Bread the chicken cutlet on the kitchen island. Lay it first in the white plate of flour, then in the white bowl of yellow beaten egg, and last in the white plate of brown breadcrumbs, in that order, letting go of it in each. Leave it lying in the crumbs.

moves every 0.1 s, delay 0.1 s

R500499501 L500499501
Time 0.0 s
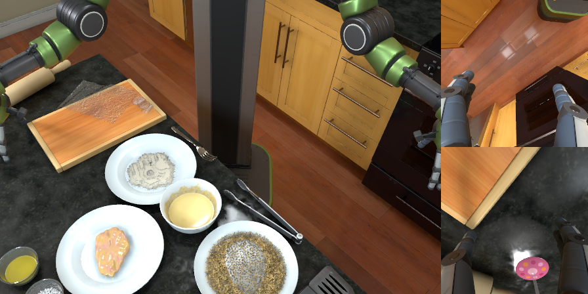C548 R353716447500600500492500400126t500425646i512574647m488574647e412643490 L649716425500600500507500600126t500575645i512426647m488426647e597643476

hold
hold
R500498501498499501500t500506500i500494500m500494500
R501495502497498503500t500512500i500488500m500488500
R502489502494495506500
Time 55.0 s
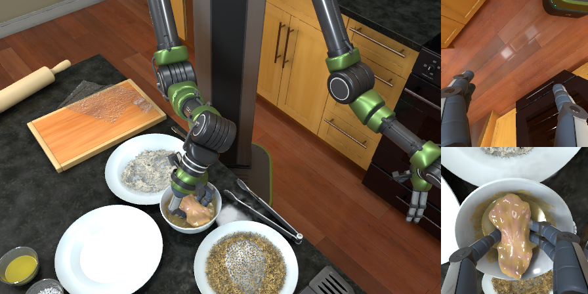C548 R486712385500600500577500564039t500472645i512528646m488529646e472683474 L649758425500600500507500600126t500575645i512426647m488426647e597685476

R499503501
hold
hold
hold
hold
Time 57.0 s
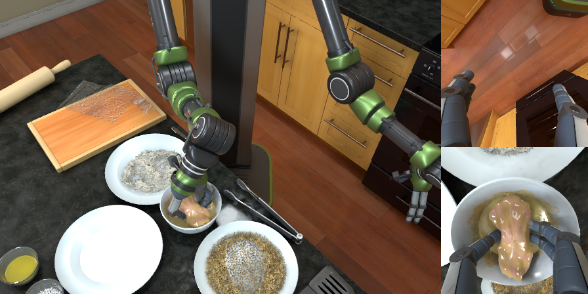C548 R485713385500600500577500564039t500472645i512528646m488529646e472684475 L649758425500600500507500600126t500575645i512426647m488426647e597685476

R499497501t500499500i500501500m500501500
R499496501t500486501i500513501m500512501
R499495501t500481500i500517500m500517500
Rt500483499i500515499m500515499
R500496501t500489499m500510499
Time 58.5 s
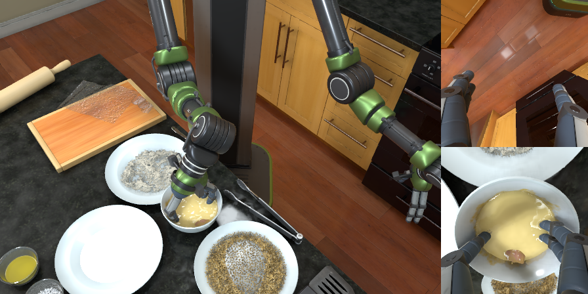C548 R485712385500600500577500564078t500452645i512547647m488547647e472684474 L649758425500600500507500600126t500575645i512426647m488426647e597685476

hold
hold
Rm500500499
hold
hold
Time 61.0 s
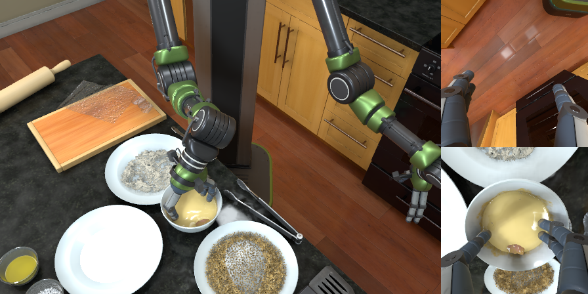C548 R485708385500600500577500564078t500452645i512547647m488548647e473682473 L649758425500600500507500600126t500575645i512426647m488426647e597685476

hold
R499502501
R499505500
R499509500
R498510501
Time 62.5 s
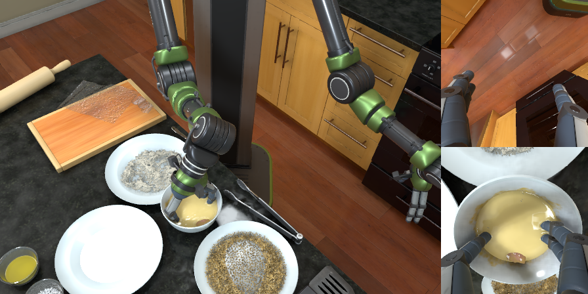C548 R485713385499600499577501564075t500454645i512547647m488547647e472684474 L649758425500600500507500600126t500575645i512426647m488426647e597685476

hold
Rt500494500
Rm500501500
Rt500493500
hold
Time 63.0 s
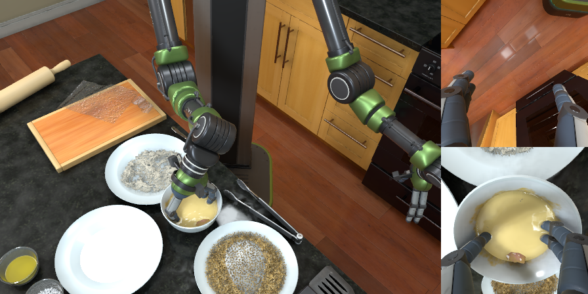C548 R485713385499600499577501564075t500454646i512547647m488546646e472684474 L649758425500600500507500600126t500575645i512426647m488426647e597685476

Rm500502500
Rt500492499i500501500
hold
Rt500492499m500503501
hold
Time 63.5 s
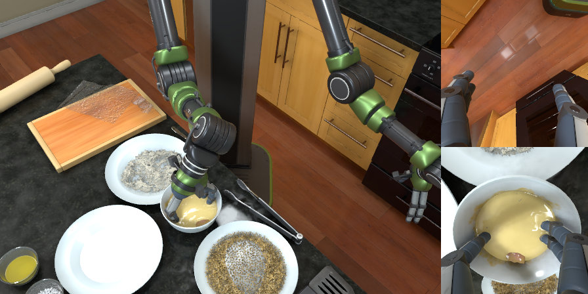C548 R485713385500600499577501564075t500453645i512546647m488545646e472684474 L649758425500600500507500600126t500575645i512426647m488426647e597685476

Rt500499500i500497500m500497500
R499505501t500504500i500495500m500496500
R500509502t500505500
R499510501t500505500i500495500m500495500
R499509501t500505500i500495500m500495500
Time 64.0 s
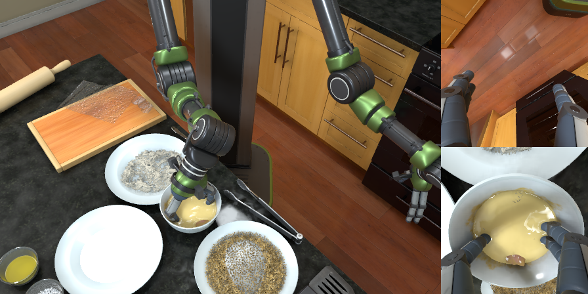C548 R485714385500600499577501564065t500459645i512541647m488541647e472684475 L649758425500600500507500600126t500575645i512426647m488426647e597685476

R499509501t500502501i500499500m500499500
R499509501t500507500i500495500m500496500 L499499500
Rt500511499i500491499m500492499
R499509502t500511498i500490499m500491499
Rt500508499i500493499m500494499
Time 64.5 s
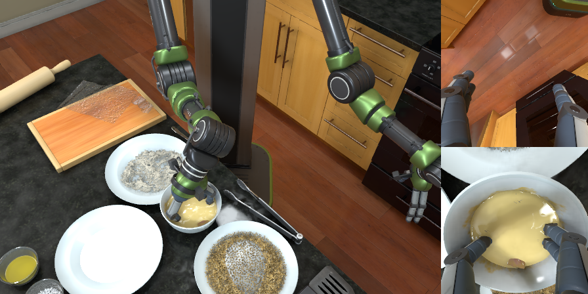C548 R485716385500600499577501564053t500466645i512536646m488536646e472684475 L649758425500600500507500600126t500575645i512426647m488426647e597685476

Rt500505500i500495500m500496500
Rt500503501
Rt500502501i500497501m500498501
Rt500501500i500498500m500499501
Rt500501500
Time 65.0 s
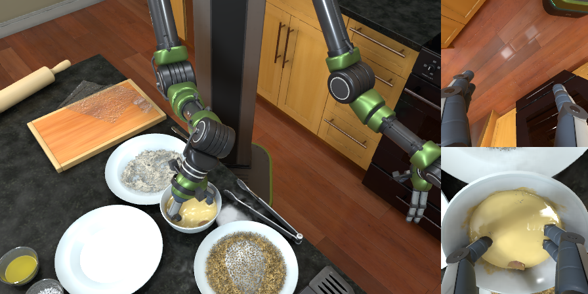C548 R485716385500600499577500564049t500468645i512534646m488534646e472684475 L649758425500600500507500600126t500575645i512426647m488426647e597685476

Ri500498500
Rt500501500
hold
Rt500500501
Rm500500501
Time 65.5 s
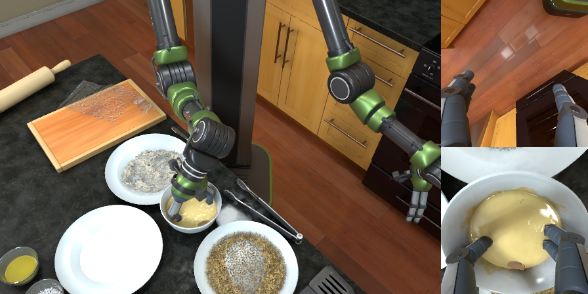C548 R485716385500600499577500564049t500467645i512534646m488534646e472684475 L649758425500600500507500600126t500575645i512426647m488426647e597685476

Ri500499501
Ri500499500
hold
hold
hold
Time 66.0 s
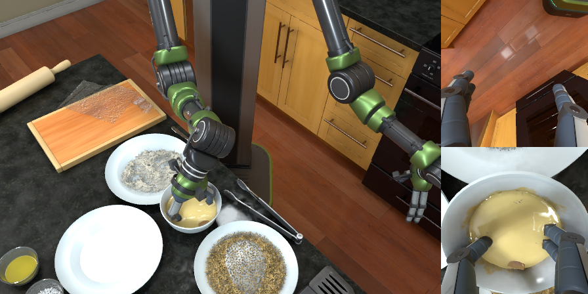C548 R485716385500600499577500564050t500468645i512535646m488533646e472684475 L649758425500600500507500600126t500575645i512426647m488426647e597685476

hold
hold
hold
hold
hold
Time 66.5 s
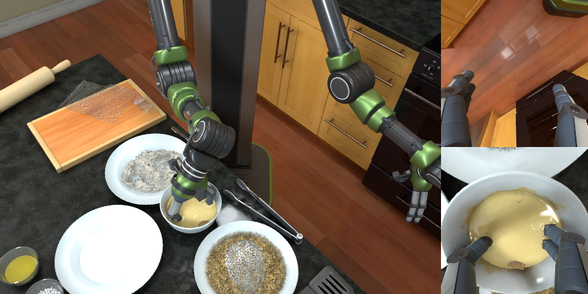C548 R485716385500600499577500564050t500467645i512535646m488533646e472684475 L649758425500600500507500600126t500575645i512426647m488426647e597685476

hold
hold
hold
hold
hold
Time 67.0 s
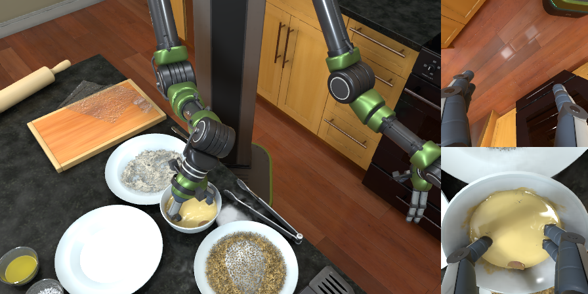C548 R485716385500600499577500564050t500467645i512535646m488533646e472684475 L649758425500600500507500600126t500575645i512426647m488426647e597685476

hold
hold
hold
hold
hold
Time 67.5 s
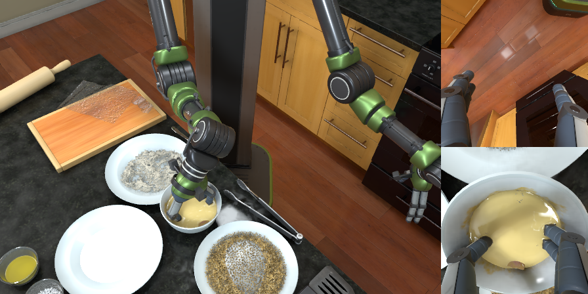C548 R485716385500600499577500564050t500467645i512535646m488533646e472684475 L649758425500600500507500600126t500575645i512426647m488426647e597685476

hold
hold
hold
hold
hold
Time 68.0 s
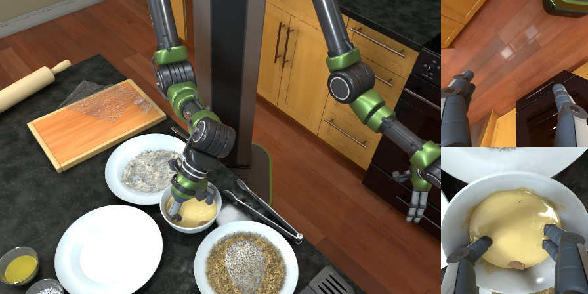C548 R485716385500600499577500564050t500467645i512535646m488533646e472684475 L649758425500600500507500600126t500575645i512426647m488426647e597685476

hold
hold
hold
hold
hold
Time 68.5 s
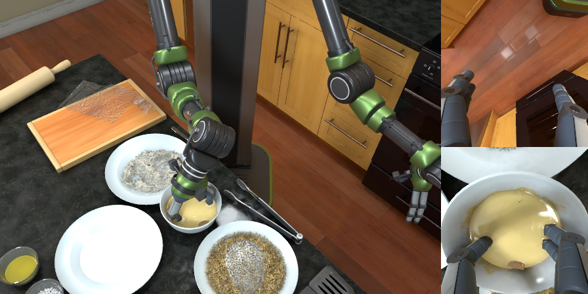C548 R485716385500600499577500564050t500467645i512535646m488533646e472684475 L649758425500600500507500600126t500575645i512426647m488426647e597685476

hold
hold
hold
hold
hold
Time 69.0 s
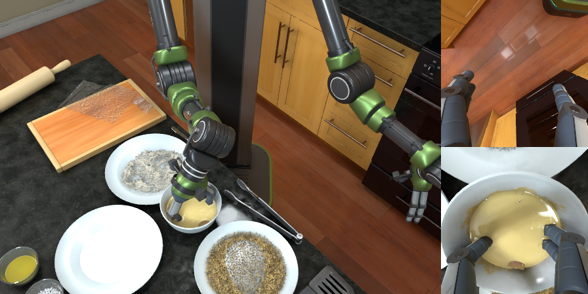C548 R485716385500600499577500564050t500467645i512535646m488533646e472684475 L649758425500600500507500600126t500575645i512426647m488426647e597685476

hold
hold
hold
R498508502
R498510502t500504499i500495500m500497500
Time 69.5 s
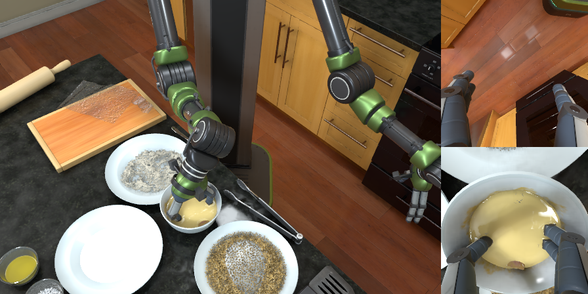C548 R485716385500600499577500564050t500467645i512535646m488533646e472684475 L649758425500600500507500600126t500575645i512426647m488426647e597685476

R498512502t500511498i500490499m500492499
R498513502t500517496i500485498m500487498
R498513502t500518495i500485497m500486498
R498512502t500517495i500485497m500486498
R498511502t500516496i500486498
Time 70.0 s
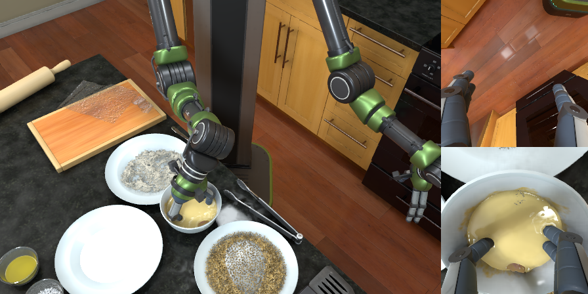C548 R485717385501600499577500564039t500473644i512530645m488529645e472684475 L649758425500600500507500600126t500575645i512426647m488426647e597685476

R498511502t500515496
hold
R498511502i500487498m500488499
Rt500514496
Ri500487498
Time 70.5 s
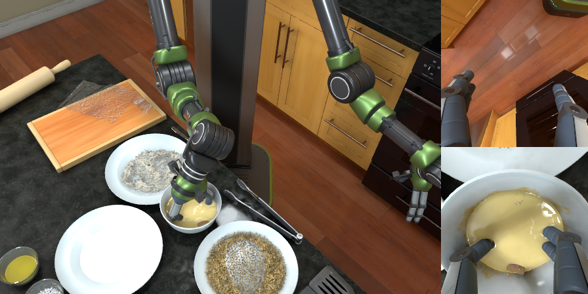C548 R485717385501600500577500564036t500475643i512528645m488527645e472684475 L649758425500600500507500600126t500575645i512426647m488426647e597685475

Rt500515496
hold
hold
Ri500487498m500488498
hold
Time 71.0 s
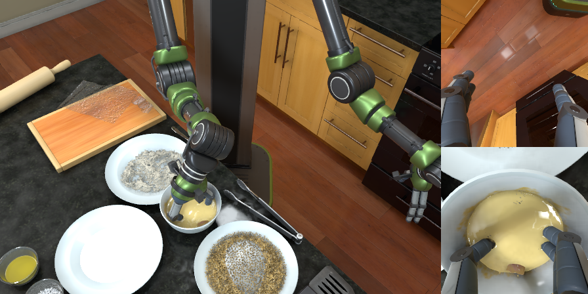C548 R485717385501600500577500564034t500476643i512528645m488527645e472684475 L649758425500600500507500600126t500575645i512426647m488426647e597685475

hold
hold
hold
hold
hold
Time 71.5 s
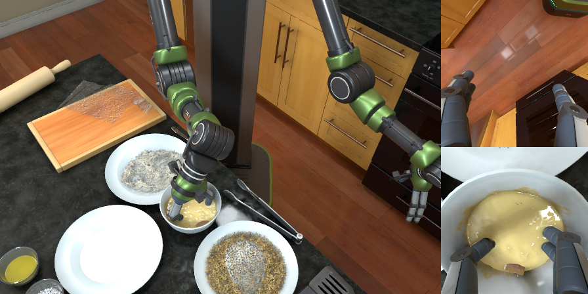C548 R485717385501600500577500564034t500476643i512527645m488526644e472684475 L649758425500600500507500600126t500575645i512426647m488426647e597685475

hold
hold
hold
hold
Ri500487498
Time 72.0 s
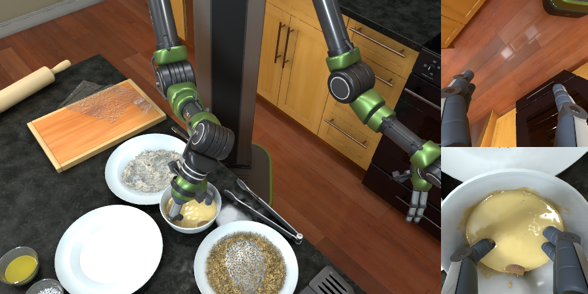C548 R485717385501600500577500564034t500476643i512527645m488526644e472684475 L649758425500600500507500600126t500575645i512426647m488426647e597685475

hold
hold
hold
hold
hold
